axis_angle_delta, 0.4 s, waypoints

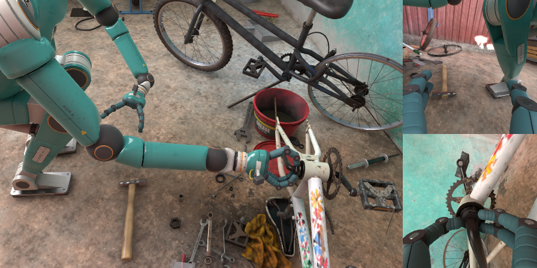R 823 -372 341, 97 -26 1, -7 -28 -96, 22, tips 0 -19 129, 12 20 130, -12 20 130. L 320 27 194, -41 -90 -13, -91 39 13, 126, tips 0 75 145, 12 -74 147, -12 -74 147. Camera 431 -850 1002, 15 69 -71, 99 -16 6

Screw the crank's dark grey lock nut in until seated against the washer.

right position: 0.0 0.1 0.0; rotation: -0.97 0.26 0.00 44.1; gripper: 0.7; thumb: 0.0 0.4 -0.2; index: 0.0 -0.6 -0.2; middle: 0.0 -0.4 -0.2
left position: 0.0 0.0 0.0
